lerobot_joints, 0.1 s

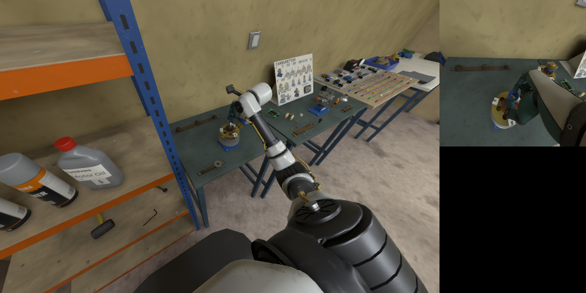R joints 27 39 105 35 -86 47, 549 -402 176, 18 33 -93, 86 -51 -2, 10, tips 18 29 107, 18 63 108, 6 45 63, -10 42 56, -22 42 51. Torso joints 360. Base. Head -31 46. Camera 73 -48 611, 57 -36 -73, -52 -85 1
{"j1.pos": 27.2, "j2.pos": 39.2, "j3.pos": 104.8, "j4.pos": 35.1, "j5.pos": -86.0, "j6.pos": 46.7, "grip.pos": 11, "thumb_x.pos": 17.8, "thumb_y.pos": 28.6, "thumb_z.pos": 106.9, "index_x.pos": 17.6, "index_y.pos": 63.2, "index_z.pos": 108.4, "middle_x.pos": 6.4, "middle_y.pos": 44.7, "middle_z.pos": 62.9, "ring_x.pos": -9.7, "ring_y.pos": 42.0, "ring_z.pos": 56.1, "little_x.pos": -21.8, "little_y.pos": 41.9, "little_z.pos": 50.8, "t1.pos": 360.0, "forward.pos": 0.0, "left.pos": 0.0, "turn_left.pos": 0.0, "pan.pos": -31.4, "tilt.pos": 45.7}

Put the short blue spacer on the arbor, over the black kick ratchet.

{"j1.pos": 25.4, "j2.pos": 40.4, "j3.pos": 105.2, "j4.pos": 35.9, "j5.pos": -84.4, "j6.pos": 47.3, "grip.pos": 0, "thumb_x.pos": 18.3, "thumb_y.pos": 33.7, "thumb_z.pos": 104.4, "index_x.pos": 19.2, "index_y.pos": 55.9, "index_z.pos": 104.7, "middle_x.pos": 6.4, "middle_y.pos": 44.2, "middle_z.pos": 63.5, "ring_x.pos": -9.9, "ring_y.pos": 41.9, "ring_z.pos": 56.4, "little_x.pos": -21.2, "little_y.pos": 41.5, "little_z.pos": 50.9, "t1.pos": 359.9, "forward.pos": -0.1, "left.pos": 0.1, "turn_left.pos": 0.0, "pan.pos": -31.4, "tilt.pos": 45.7}
